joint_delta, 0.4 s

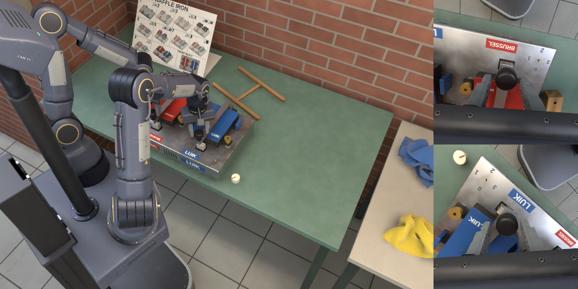R joints -57 48 -43 98 15 53 131, 443 -29 1003, 0 0 -100, -88 47 0, 45. L joints -6 20 6 119 -30 49 -123, 379 172 1004, 1 1 -100, -40 92 0, 45. Torso joints 580. Base. Camera -118 -755 2096, 41 46 -79, 74 -68 -1

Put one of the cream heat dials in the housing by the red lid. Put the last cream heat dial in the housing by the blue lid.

R525403512484411574316500 L504483484360553632569500 B500500500
